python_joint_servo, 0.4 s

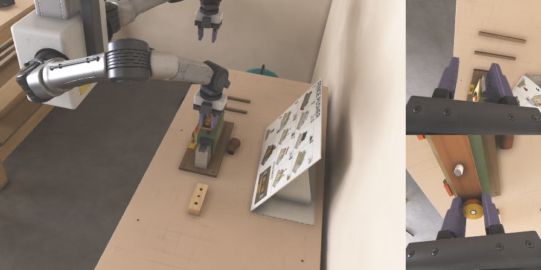R joints 122 18 -130 98 -60 61 157, 524 -81 154, 0 0 -100, 99 -10 0, 27. L joints 96 65 -75 120 102 -106 -34, 420 320 248, 0 0 -100, 100 -1 0, 42. Torso joints 319. Base. Camera 716 -1164 989, -15 76 -63, 97 24 6
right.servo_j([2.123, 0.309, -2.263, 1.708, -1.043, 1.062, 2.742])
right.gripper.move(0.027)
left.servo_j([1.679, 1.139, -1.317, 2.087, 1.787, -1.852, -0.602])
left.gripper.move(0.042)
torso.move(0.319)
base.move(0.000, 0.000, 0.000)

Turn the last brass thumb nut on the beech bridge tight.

right.servo_j([2.123, 0.309, -2.263, 1.708, -1.043, 1.062, 2.744])
right.gripper.move(0.042)
